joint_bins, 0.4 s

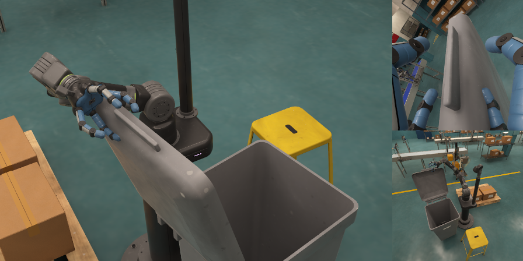R joints 91 64 126 62 143 -65 -27, 516 -304 1370, 91 37 -21, -22 -1 -98, 98, tips 0 -57 146, 57 0 147, 3 57 146, -56 0 147. Camera 1562 -626 2183, -70 36 -62, 48 88 -4

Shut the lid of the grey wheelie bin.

120 92 127 128 130 105 135 166 128 128 128 128 128 128 126 128 128 128 128 128
